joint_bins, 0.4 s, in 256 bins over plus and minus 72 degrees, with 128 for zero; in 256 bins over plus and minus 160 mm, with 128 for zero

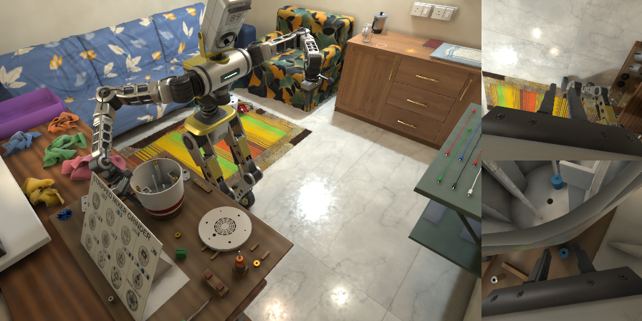R joints 93 137 -119 95 -62 61 87, 112 -556 63, 40 30 -87, 60 -80 0, 43. L joints 113 76 -110 126 -84 88 -131, 342 303 209, 0 0 -100, 0 -100 0, 23. Torso joints 400. Base. Camera 951 -806 927, -53 53 -67, 73 68 -3

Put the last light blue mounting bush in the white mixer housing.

130 127 123 126 128 125 126 101 128 128 128 128 128 128 128 53 128 128 128 128
